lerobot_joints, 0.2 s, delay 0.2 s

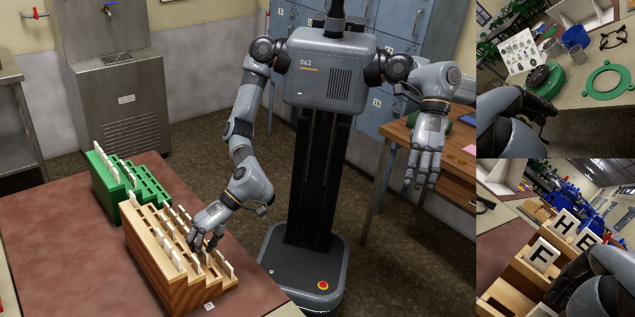R joints 33 13 -28 73 -23 -77 73, 704 -200 122, 21 -16 -96, 77 -59 26, 15, tips 17 31 123, 25 62 125, 6 63 124, -13 40 67. L joints 27 82 -7 133 69 -84 51, 519 277 380, 0 0 -100, -100 0 0, 96, tips 17 13 122, 29 -106 123, 6 -107 125, -18 -107 121. Torso joints 712. Camera 1431 130 954, -79 -26 -56, -32 95 1
{"right_j1.pos": 32.6, "right_j2.pos": 12.5, "right_j3.pos": -28.0, "right_j4.pos": 73.4, "right_j5.pos": -22.8, "right_j6.pos": -77.0, "right_j7.pos": 72.7, "right_grip.pos": 15, "right_thumb_x.pos": 17.0, "right_thumb_y.pos": 31.0, "right_thumb_z.pos": 123.4, "right_index_x.pos": 24.8, "right_index_y.pos": 61.8, "right_index_z.pos": 124.8, "right_middle_x.pos": 5.6, "right_middle_y.pos": 62.8, "right_middle_z.pos": 124.3, "right_ring_x.pos": -13.1, "right_ring_y.pos": 40.2, "right_ring_z.pos": 66.6, "left_j1.pos": 26.8, "left_j2.pos": 82.1, "left_j3.pos": -6.9, "left_j4.pos": 132.6, "left_j5.pos": 69.5, "left_j6.pos": -84.4, "left_j7.pos": 51.0, "left_grip.pos": 100, "left_thumb_x.pos": 16.8, "left_thumb_y.pos": 12.6, "left_thumb_z.pos": 122.0, "left_index_x.pos": 29.1, "left_index_y.pos": -106.0, "left_index_z.pos": 123.5, "left_middle_x.pos": 5.6, "left_middle_y.pos": -106.9, "left_middle_z.pos": 124.6, "left_ring_x.pos": -18.0, "left_ring_y.pos": -107.0, "left_ring_z.pos": 121.0, "t1.pos": 711.6}

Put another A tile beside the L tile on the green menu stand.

{"right_j1.pos": 32.2, "right_j2.pos": 12.3, "right_j3.pos": -28.4, "right_j4.pos": 71.7, "right_j5.pos": -23.3, "right_j6.pos": -75.5, "right_j7.pos": 73.9, "right_grip.pos": 0, "right_thumb_x.pos": 17.0, "right_thumb_y.pos": 36.4, "right_thumb_z.pos": 123.4, "right_index_x.pos": 23.5, "right_index_y.pos": 52.5, "right_index_z.pos": 124.4, "right_middle_x.pos": 5.6, "right_middle_y.pos": 54.9, "right_middle_z.pos": 124.4, "right_ring_x.pos": -13.3, "right_ring_y.pos": 39.9, "right_ring_z.pos": 66.4, "left_j1.pos": 26.9, "left_j2.pos": 82.0, "left_j3.pos": -7.0, "left_j4.pos": 132.6, "left_j5.pos": 69.5, "left_j6.pos": -84.4, "left_j7.pos": 51.0, "left_grip.pos": 100, "left_thumb_x.pos": 16.8, "left_thumb_y.pos": 12.6, "left_thumb_z.pos": 122.0, "left_index_x.pos": 29.1, "left_index_y.pos": -106.0, "left_index_z.pos": 123.5, "left_middle_x.pos": 5.6, "left_middle_y.pos": -106.9, "left_middle_z.pos": 124.6, "left_ring_x.pos": -18.0, "left_ring_y.pos": -107.0, "left_ring_z.pos": 121.0, "t1.pos": 711.6}
